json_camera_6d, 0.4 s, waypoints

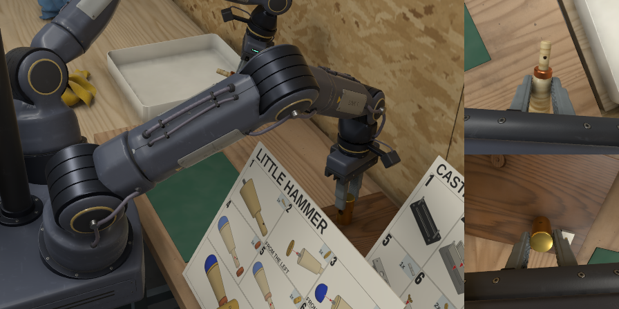R 232 89 1380, -2 83 56, -71 38 -59, 31. L 17 -185 1652, -36 76 54, 6 -56 83, 26. Base. Camera 917, 2 -83 -56
{"right": {"position": [0.232, 0.089, 1.380], "rotation": [0.700, 0.413, -0.583, -0.714, 0.381, -0.587], "gripper": 0.031}, "left": {"position": [0.017, -0.185, 1.652], "rotation": [-0.932, -0.329, -0.155, 0.059, -0.558, 0.828], "gripper": 0.026}, "base": [0.000, 0.000, 0.000]}

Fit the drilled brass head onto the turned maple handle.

{"right": {"position": [0.231, 0.084, 1.376], "rotation": [0.700, 0.413, -0.582, -0.714, 0.382, -0.587], "gripper": 0.001}, "left": {"position": [0.017, -0.186, 1.652], "rotation": [-0.932, -0.328, -0.154, 0.059, -0.558, 0.828], "gripper": 0.000}, "base": [0.000, 0.000, 0.000]}
